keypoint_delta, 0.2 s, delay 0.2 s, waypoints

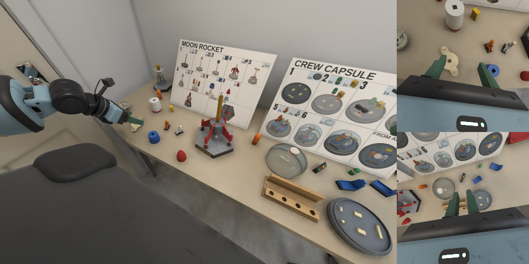R 415 195 171, 12 97 23, 87 0 -49, 18. L -262 369 399, 39 79 47, 78 0 -63, 74. Base. Camera 443, 0 75 66, 100 0 0

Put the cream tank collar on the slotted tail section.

R501501501499499499498500499 L480514498493495527478494506 B500500500
